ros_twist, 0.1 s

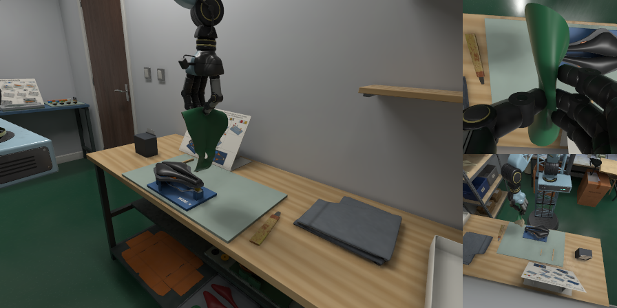R 566 -241 370, -1 0 -100, 12 99 0, 0, tips 0 -3 170, 30 27 178, 0 20 176, -30 26 178. Base. Camera -36 -726 514, 79 50 -36, 55 -84 4

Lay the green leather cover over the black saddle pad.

twist: {linear: {x: -0.012, y: -0.098, z: -0.113}, angular: {x: 0.00, y: 0.00, z: 0.00}}
gripper: {position: 0.000}
thumb: {thumb_x: 0.000, thumb_y: 0.000, thumb_z: 0.000}
index: {index_x: 0.000, index_y: 0.000, index_z: 0.000}
middle: {middle_x: 0.000, middle_y: 0.009, middle_z: 0.001}
ring: {ring_x: 0.000, ring_y: 0.000, ring_z: 0.000}
cmd_vel: {linear: {x: 0.000, y: 0.000}, angular: {z: 0.00}}
